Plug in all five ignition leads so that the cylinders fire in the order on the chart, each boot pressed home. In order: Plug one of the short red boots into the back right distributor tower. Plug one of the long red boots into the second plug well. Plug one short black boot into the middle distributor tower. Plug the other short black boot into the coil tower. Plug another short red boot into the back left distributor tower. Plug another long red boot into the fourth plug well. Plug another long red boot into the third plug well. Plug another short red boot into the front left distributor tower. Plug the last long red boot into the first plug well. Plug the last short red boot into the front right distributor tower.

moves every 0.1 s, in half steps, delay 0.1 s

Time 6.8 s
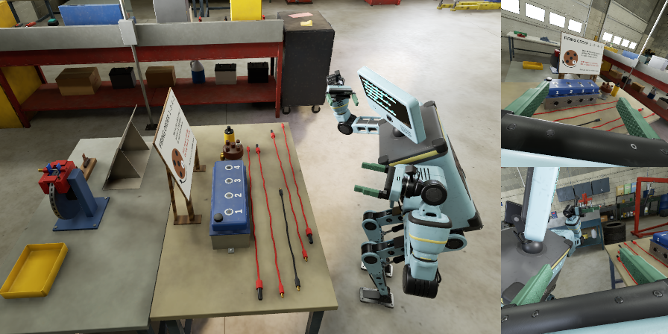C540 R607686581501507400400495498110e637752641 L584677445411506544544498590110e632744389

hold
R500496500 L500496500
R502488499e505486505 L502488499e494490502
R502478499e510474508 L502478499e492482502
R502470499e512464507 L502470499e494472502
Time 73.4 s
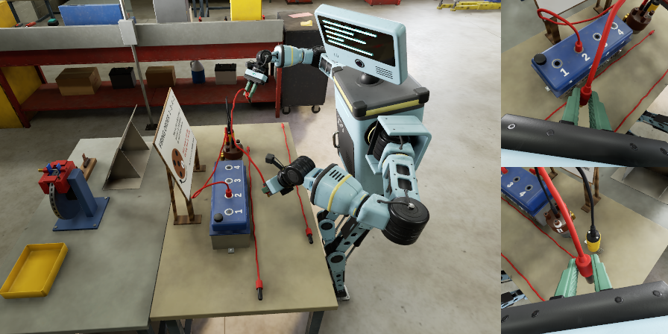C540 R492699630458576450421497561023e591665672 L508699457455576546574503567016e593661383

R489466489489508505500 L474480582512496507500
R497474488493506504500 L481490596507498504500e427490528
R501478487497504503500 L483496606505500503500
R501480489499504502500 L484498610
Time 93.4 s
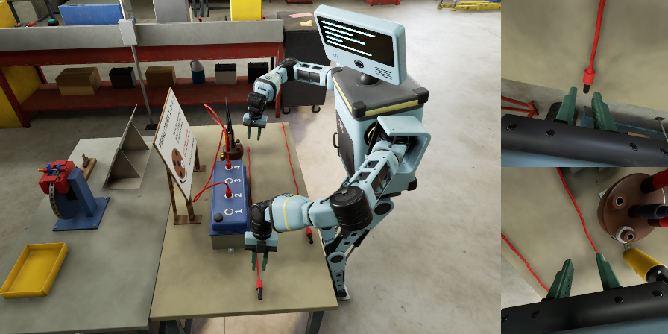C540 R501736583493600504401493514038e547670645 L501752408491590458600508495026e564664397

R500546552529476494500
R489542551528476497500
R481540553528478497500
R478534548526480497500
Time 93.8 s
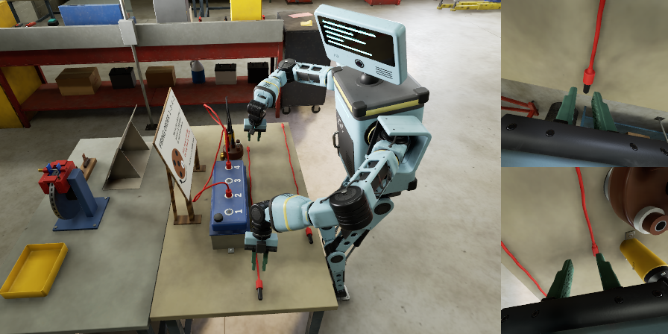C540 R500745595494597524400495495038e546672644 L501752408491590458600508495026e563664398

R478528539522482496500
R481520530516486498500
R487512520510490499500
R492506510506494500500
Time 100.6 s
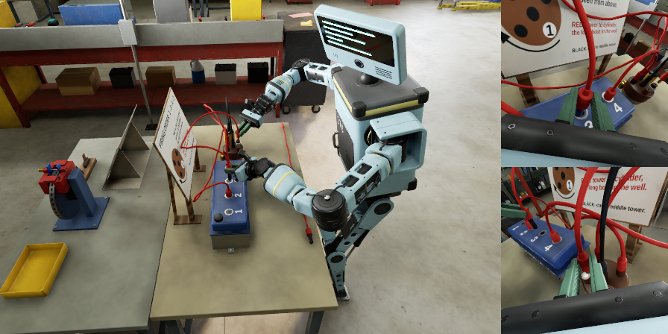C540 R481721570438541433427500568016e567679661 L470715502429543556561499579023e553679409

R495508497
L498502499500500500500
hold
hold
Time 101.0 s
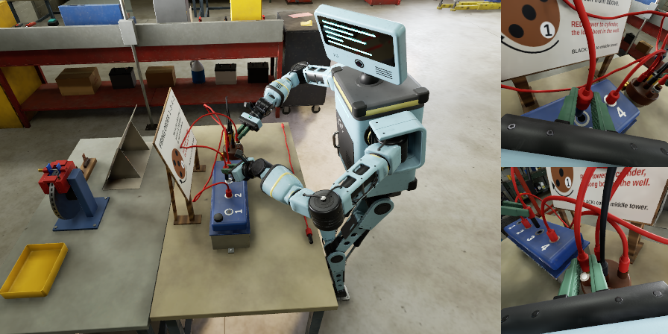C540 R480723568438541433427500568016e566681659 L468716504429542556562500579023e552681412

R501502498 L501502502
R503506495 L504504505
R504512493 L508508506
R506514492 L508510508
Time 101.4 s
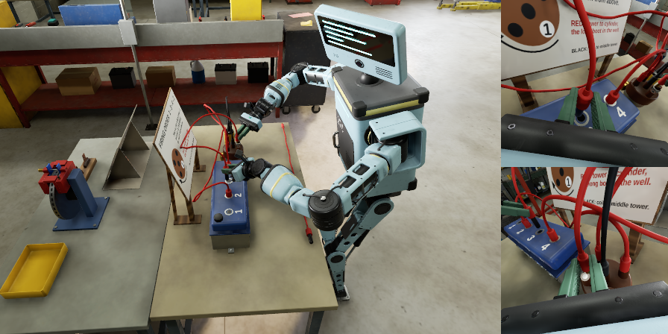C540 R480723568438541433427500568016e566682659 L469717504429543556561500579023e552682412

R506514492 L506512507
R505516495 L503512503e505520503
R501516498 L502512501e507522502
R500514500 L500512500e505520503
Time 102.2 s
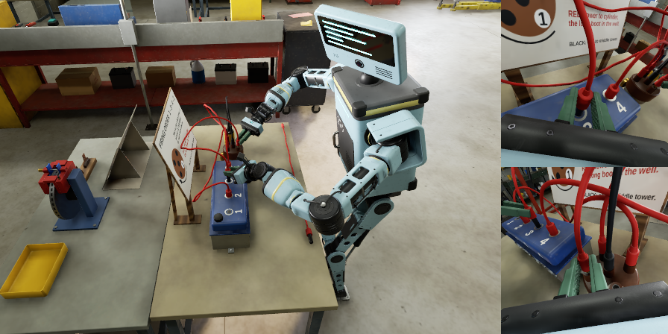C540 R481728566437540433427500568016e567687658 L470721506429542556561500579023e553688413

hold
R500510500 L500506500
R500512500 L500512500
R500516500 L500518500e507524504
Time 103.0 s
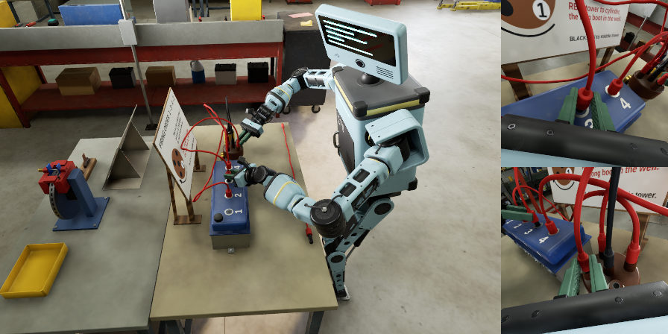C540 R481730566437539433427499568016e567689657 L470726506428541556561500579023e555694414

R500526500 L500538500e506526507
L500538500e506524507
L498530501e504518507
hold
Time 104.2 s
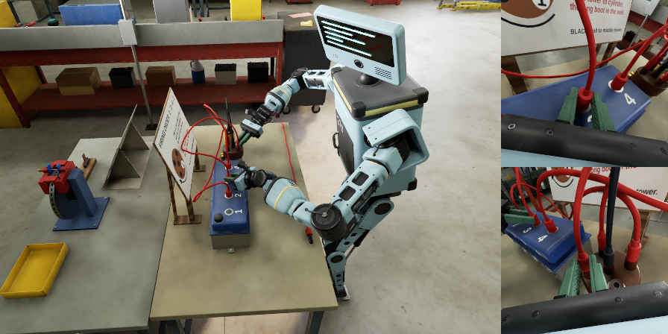C540 R481731566437540433427500568016e567689657 L470730505429542556561500579023e557699415

hold
R500500500500500500510 L500496500500500500515
hold
hold
L502508499
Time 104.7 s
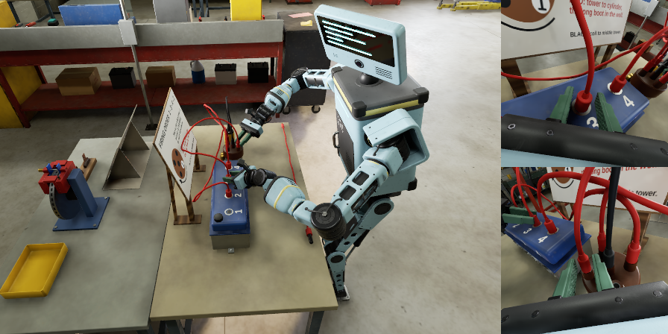C540 R481730566437540433427500568026e567688657 L470728506428542556562500579038e557699415

hold
hold
R502502501 L502502499
R508498506 L507498496
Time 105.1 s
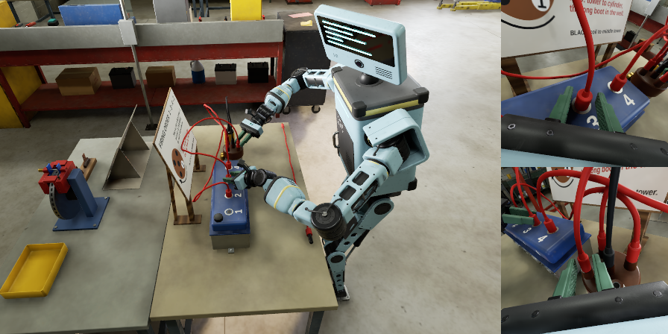C540 R481731566437540433427500568026e567688657 L470729506429542556561500579038e557699415

R512492513e508478512 L513494488
R521484523501500498500e516466521 L526486481
R530476533503498497500 L536478472497502497500
R538464540509498494500 L542470466492504492500
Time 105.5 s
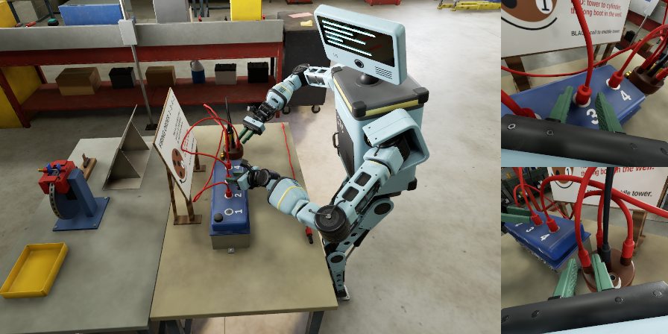C540 R484728570438542434427500568026e569685660 L474727502429543556562500579038e559698412

R541450545514496490500e536430532 L546462463489506489500
R539440545519494487500e538434527 L546456465483510484500
R538436541522490482500 L544454465478514481500
R535438546525488479500 L544450465475514478500
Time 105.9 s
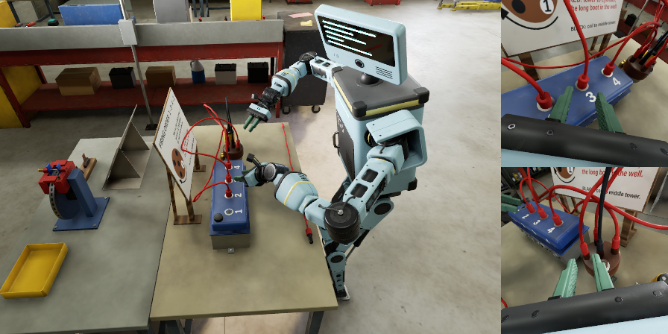C540 R493717580444554437424498565026e577671667 L484718495436555554566502575038e562685402

R534446555527488478500 L546452465475514476500
R529458567529488478500 L547458467473516476500
R523474577529488478500 L549470468472516474500
R519492584529488478500 L552492471474516474500
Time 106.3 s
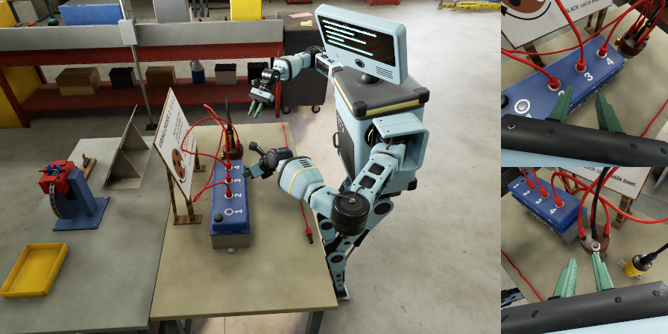C540 R500706593459574446419497558026e584664670 L494708487453574548574504567038e564670398

R520506588529488478500 L553512475475516476500
R527520586530488480500 L556530477473516476500
R536530579530488480500 L557542480473516476500
R546542570530486481500 L559548480471516479500
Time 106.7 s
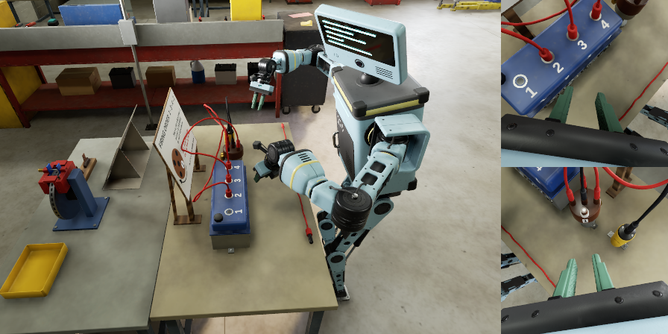C540 R505709612476589461413498550026e586662670 L506712482472589536582502557038e564665397

R551552565531484485500 L559552480471516483500
R556556561532482487500 L559550480472518487500
R557556559532482489500 L559550480470520488500
R557556559533482491500 L557550480468520490500
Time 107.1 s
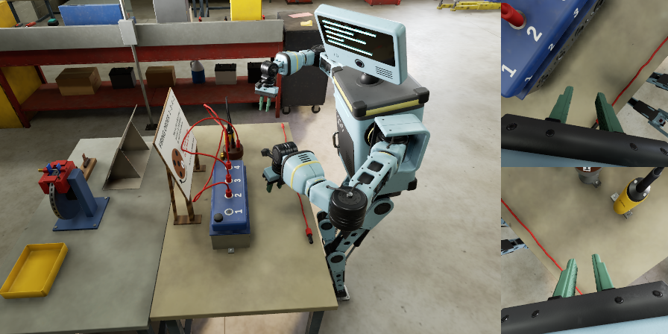C540 R517719626489598481408497538026e591663672 L519723477487597518589503546038e562666399

R557556559531480492500 L557550480470520489500
R556556560531480492500 L558548478470520489500
R557554559531480492500 L559548480468520490500
R557554557531480494500 L557548480469520492500e474512526
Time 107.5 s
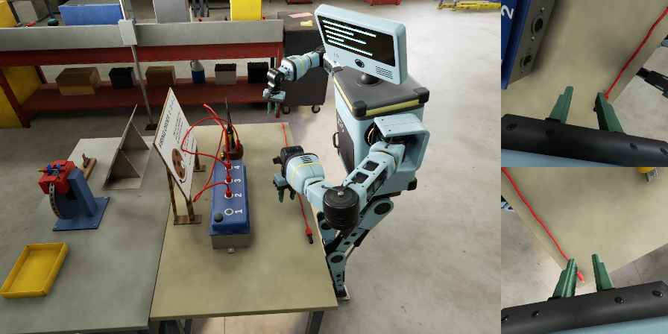C540 R529732639496600503403495523026e598664673 L532734473496600497595505530038e559669402

R556556560531480494500 L557548480471520491500e474514526
R552554562531480492500 L559548480470520489500
R550554561531480492500 L561546479470518489500
R544548556528482495500 L552538480473518493500
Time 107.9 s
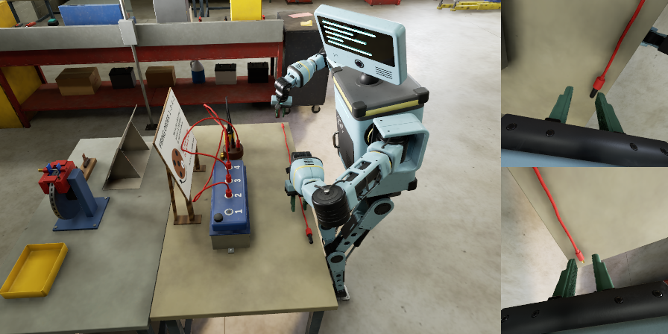C540 R540744653499596526400497507026e604664674 L545745469501597474599503515038e553673408

R536540550524486496500 L545532484476516494500
R526530536517490495500 L534524489482510495500
R516520522512492497500 L521516494489506497500
R507508511 L509508495495504497500
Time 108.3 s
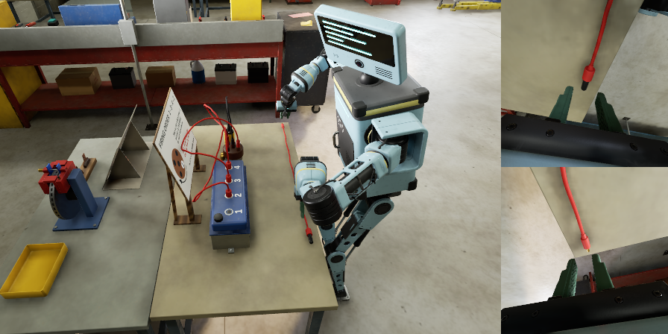C540 R547752662499591541400500497026e607664674 L554751465501591459600501505038e549679414

R503502503
hold
hold
R499510502500500500508 L502510499500498500504
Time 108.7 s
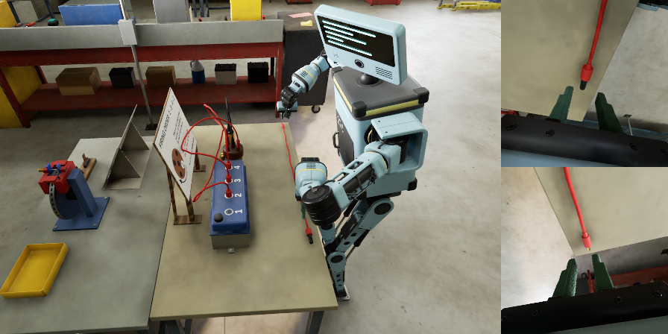C540 R548752663498591542400500496026e607664674 L554752465502591458600500503038e548679415

R496520507 L501522498
R495532512 L501536496
R493542514 L502546493500498500500
R493552514 L501554489
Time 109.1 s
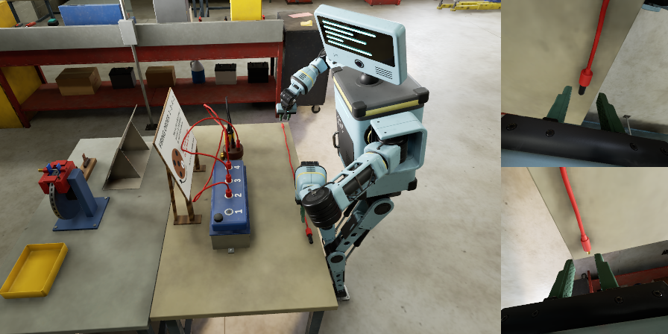C540 R547758665498591542400500496034e605665674 L555757464502591458600500504042e549682415

R493554514 L501556489
R495544514 L500548492
R499534511 L500536494
R500522506 L501522496
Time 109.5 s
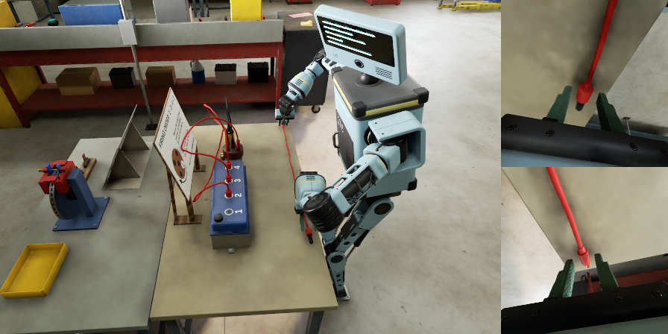C540 R546768668498591542400500496034e600668673 L555768462503590457600499505042e551688415

R501514502 L501514498
hold
hold
hold
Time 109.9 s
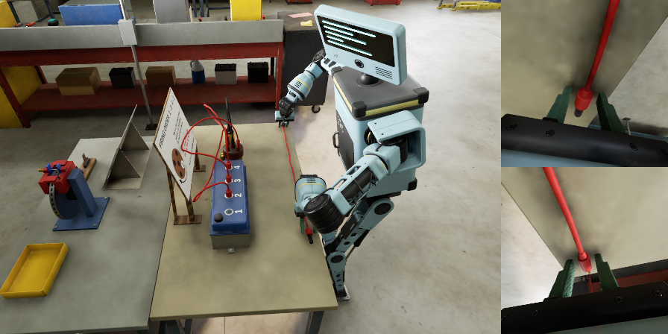C540 R546771668498591542400500496034e598670673 L555771462502591458600500505042e551689415

R498500501500500500466 L499500498500498500460
hold
hold
hold
hold
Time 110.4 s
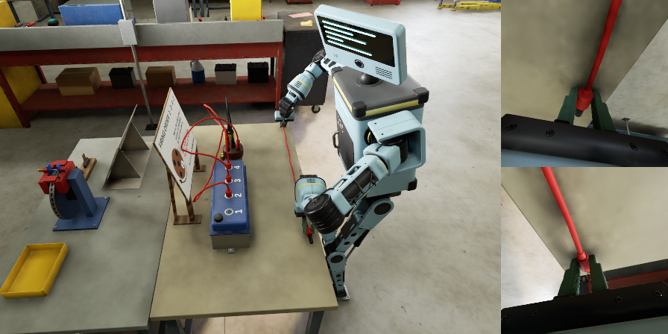C540 R546771668498591542400500496016e598670673 L555771461503591458600500506023e552689415

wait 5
R499494498 L498494501502500501500
R497486497496502501500 L496486501505498503500
R494472493490506503500 L494470500509494504500
R489456489485510506500 L489454499514492507500
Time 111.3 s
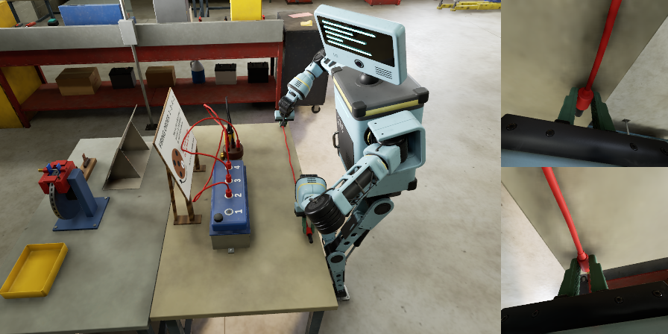C540 R545770668498591541400500496016e599669673 L554770461502591459600501506023e552688414

R477442483479512508500 L482440495519490509500
R463436477474514509500 L475432492523486510500e542444441
R447434471470516510500 L468430490528484511500e554444438
R433434468470516510500 L462434490530484512500e564452439
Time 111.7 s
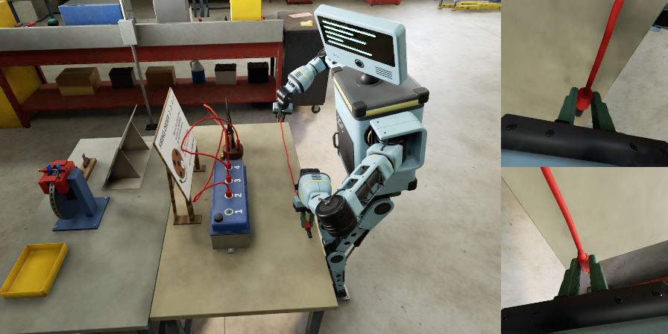C540 R540758664496596527400494505016e605665674 L551757460499596472599506515023e559679403

R424436465470516510500 L459438488530484512500e570460444
R419436462470518512500 L457436485531484514500e574464453
R417440462468518513500 L455438485531482514500
R417440462468518511500 L455438485530482512500
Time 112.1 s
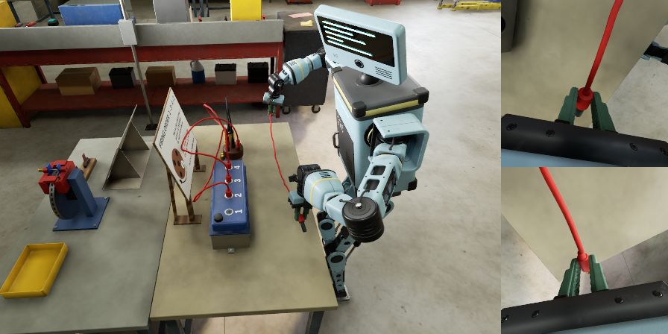C540 R525743656490599505403489520016e601665673 L542743458491599494595511529023e574669391

R421438461468518511500 L455440485528484513500
R427440460470516512500 L453440488531484514500
R437442457470516512500 L451442488531482514500
R446442453468518513500 L449442489531482514500
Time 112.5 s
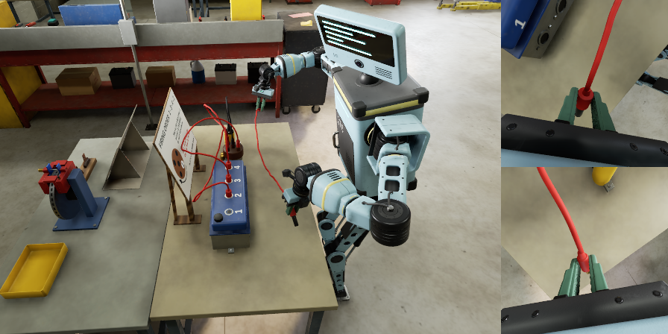C540 R508730648482597483407488535016e593665672 L532729455480597515590512543023e588665385

R456444452468518513500 L448444491531484514500
R465446447468518511500 L446446492531484514500
R471446446468518511500 L446448492530484512500
R471448446468516513500 L445448490530482512500
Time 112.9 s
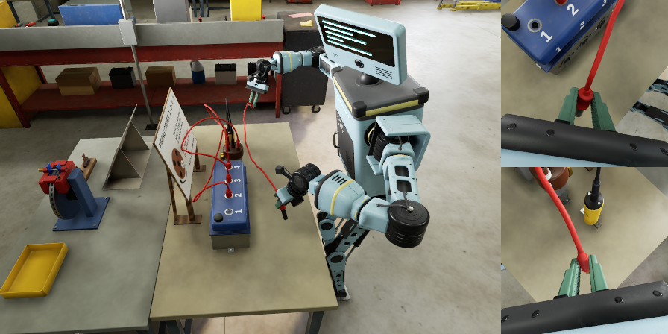C540 R498718637470588464414491550016e590665671 L521717452467588533582509557023e596664383

R473450445470516512500 L446450492529482515500
R477454440472516510500 L448454493526484514500
R484460432476516511500 L451460495524484512500
R491470422480514510500 L455472496520486511500
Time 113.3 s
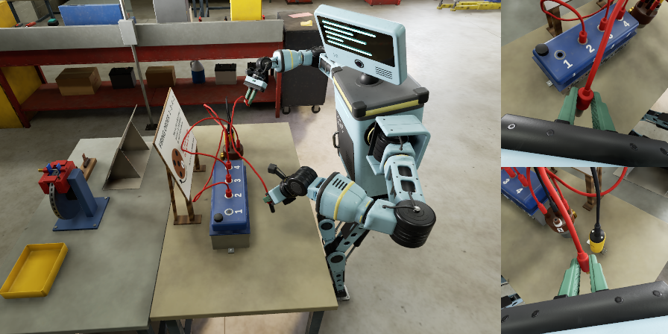C540 R492707624458576450421497562016e590665671 L509706451454576546573503568023e598663382

R501484411484512509500 L460484496513488511500
R507494403488512508500e487494497 L460494498511488509500
R503508406490510509500e480498495 L456504499509490510500e484498502
R492520417487508514500 L451514501512492513500
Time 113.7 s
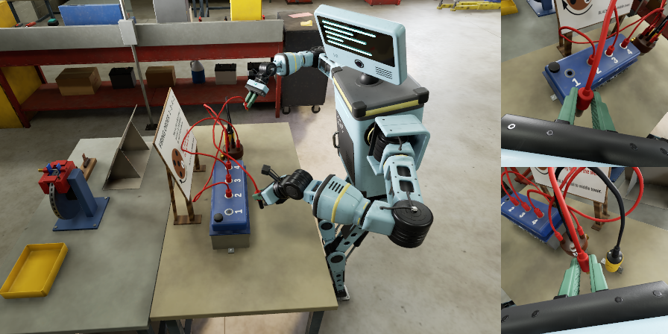C540 R492703605448567447428500570016e589664671 L500702450444566550566500575023e596664383

R480538433484506517500 L441522506515492519500
R467548449481504522500 L432536510516494521500
R460554459483504521500 L429536513516496521500
R460556467486502516500 L431538521513498517500
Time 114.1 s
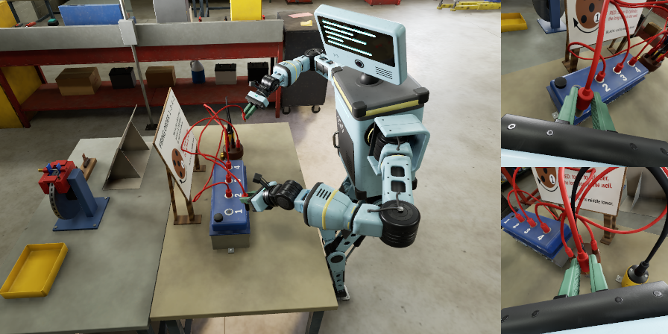C540 R488710590438553442432500573016e582668669 L487706451434553553562500578023e589666384

R465552472489500511500 L438536525509498512500
R471544479 L452530528504498507500
R479534485 L465522524501498504500
R487522491 L478514516501500502500
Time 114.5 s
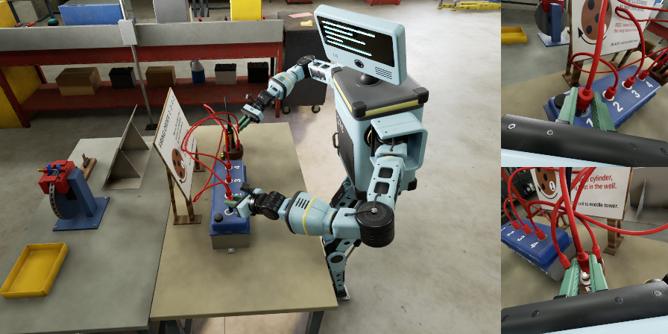C540 R480721583433542439433501574016e574676665 L474714456429543555561500579023e578671389

R495512495 L488510509
L495504505
R500502500
hold
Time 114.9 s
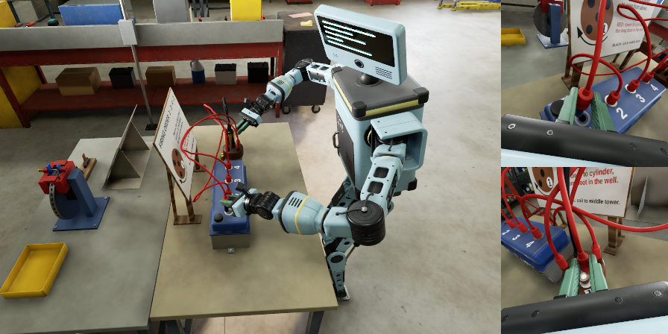C540 R478724581433543439433501574016e572679663 L470716459428542555561500579023e574673391

hold
hold
R501502498499500502500 L502502501
R503504495 L505506505
R506510492497500505500 L506510509e498494501
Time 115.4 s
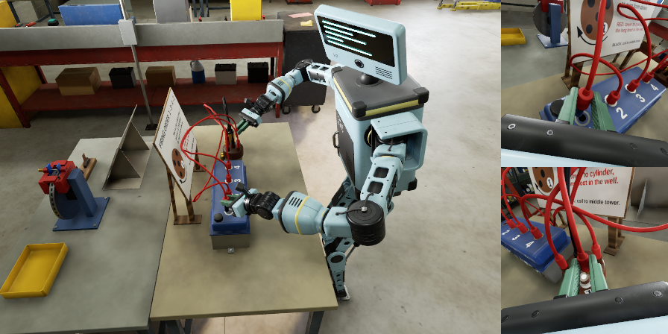C540 R479725581433542439433500574016e572680663 L470717459428543555561500579023e574673391

R508510490495500505500 L507510511e496494501
R506512492 L506512509e498500501
R503512495499500502500 L506514507
R501512498 L503514503
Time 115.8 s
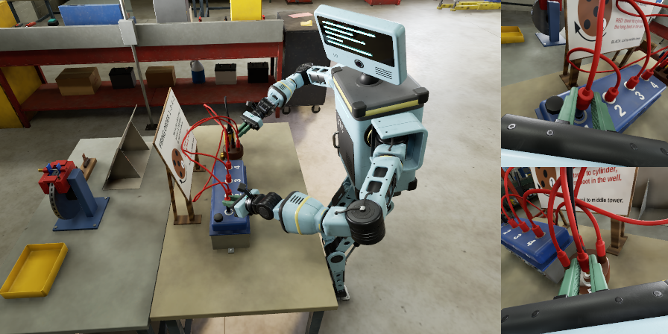C540 R480727580431539438433500574016e574684663 L472719461428543555561500579023e573672392

R501514498 L501512502
R500512500 L500510500
R500510500 L500508500
R500508500500500500500
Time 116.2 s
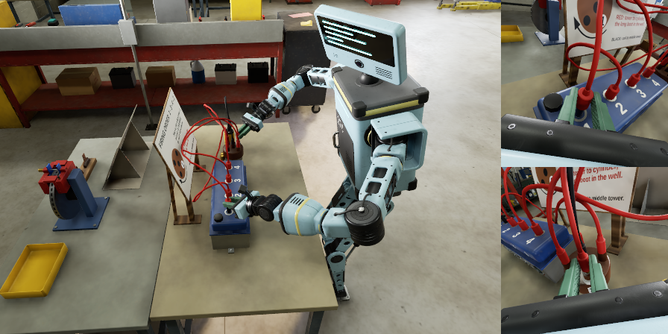C540 R480729579431537438433500574016e574687662 L472722461428542555561500579023e573674392

L500502500
hold
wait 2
R500510500 L500504500
R500514500 L500510500
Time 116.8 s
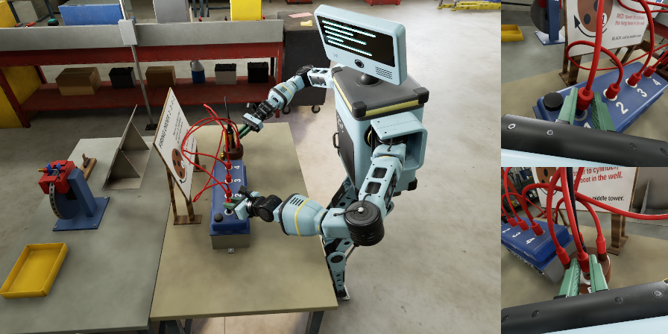C540 R480729580431537438433500574016e575687662 L472722461428542555561500579023e573674392

R499516498 L500518500
R500518500 L502522499
R500522500 L502526499
R500528500 L500534500
